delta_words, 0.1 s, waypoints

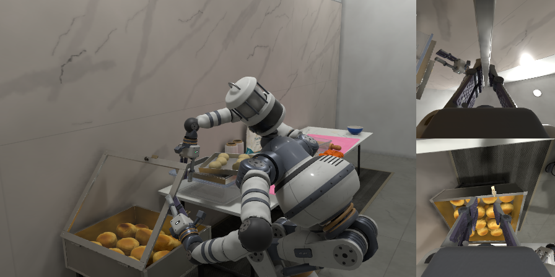R -107 524 1554, -13 99 -8, 75 4 -66, 32. L -143 503 1227, -42 -46 78, -43 -66 -62, 10. Camera 1089, 0 22 98, 100 2 0

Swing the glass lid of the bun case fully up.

R right 1 down 35 near 15 tipaway 4 ccw 6 tipright 4 close 3 L left 60 up 51 near 89 tipaway 22 tipright 15 close 10
